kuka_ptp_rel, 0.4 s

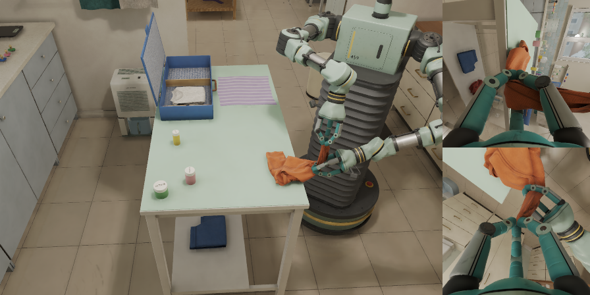R joints 99 8 -96 77 -125 92 94, 619 22 1021, 34 6 -94, -61 77 -17, 0, tips 0 -7 147, 6 6 148, -6 4 147. L joints 72 34 -107 91 -42 -17 -22, 623 16 879, 60 -73 -33, 56 10 82, 0, tips 0 6 148, 5 -2 148, -6 -1 149. Torso joints 376. Base. Camera 1645 232 1855, -63 -40 -66, -54 84 -1

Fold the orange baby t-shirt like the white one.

R: PTP_REL {A1 0.03, A2 0.12, A3 0.00, A4 0.34, A5 -0.06, A6 0.05, A7 0.20}
R: GRIP(45.8)
L: PTP_REL {A1 0.58, A2 -0.15, A3 -1.11, A4 0.67, A5 1.73, A6 -1.65, A7 -0.32}
L: GRIP(55.6)
